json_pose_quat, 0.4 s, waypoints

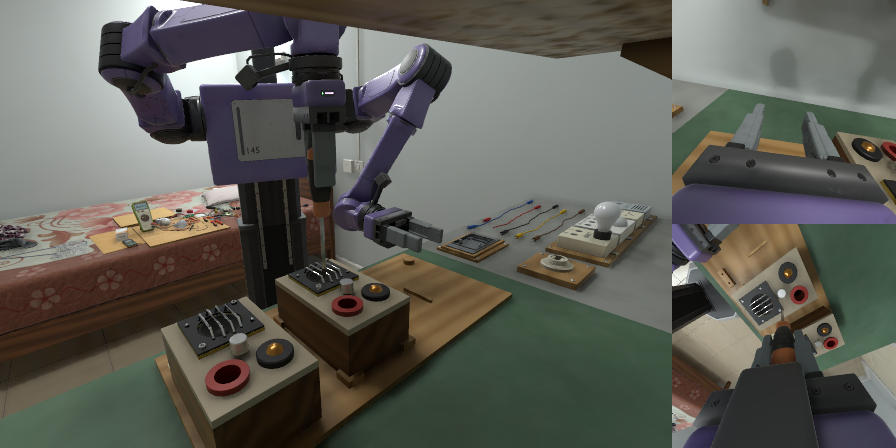R 571 -10 1095, 0 0 -100, 100 -1 0, 30. L 525 203 948, 94 35 -6, 35 -94 0, 54. Camera 1036 -143 1184, -90 30 -32, 32 95 -4
{"right": {"position": [0.571, -0.010, 1.095], "rotation": [0.002, 0.709, 0.705, 0.000], "gripper": 0.030}, "left": {"position": [0.525, 0.203, 0.948], "rotation": [0.120, -0.716, -0.130, -0.676], "gripper": 0.054}}

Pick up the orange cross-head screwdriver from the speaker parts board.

{"right": {"position": [0.563, -0.016, 1.089], "rotation": [0.002, 0.601, 0.799, 0.001], "gripper": 0.000}, "left": {"position": [0.524, 0.203, 0.948]}}
